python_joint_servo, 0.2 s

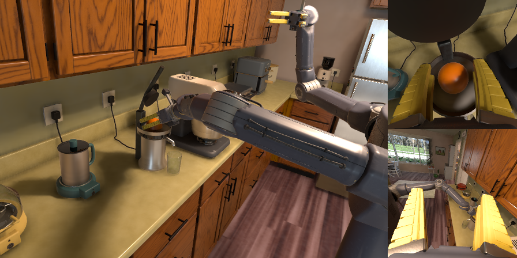R joints 84 48 -13 96 -83 94 -38, 481 -274 675, 20 98 -7, 98 -20 2, 110. L joints 101 9 -118 67 -139 44 66, 898 -8 209, 82 -19 -54, -23 -97 0, 86. Camera 267 902 668, 39 -83 -40, -88 -46 10
right.servo_j([1.463, 0.830, -0.219, 1.681, -1.453, 1.646, -0.658])
right.gripper.move(0.110)
left.servo_j([1.771, 0.154, -2.056, 1.169, -2.432, 0.760, 1.150])
left.gripper.move(0.086)

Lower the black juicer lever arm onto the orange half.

right.servo_j([1.464, 0.830, -0.219, 1.682, -1.453, 1.645, -0.656])
left.servo_j([1.789, 0.167, -2.054, 1.204, -2.440, 0.778, 1.158])
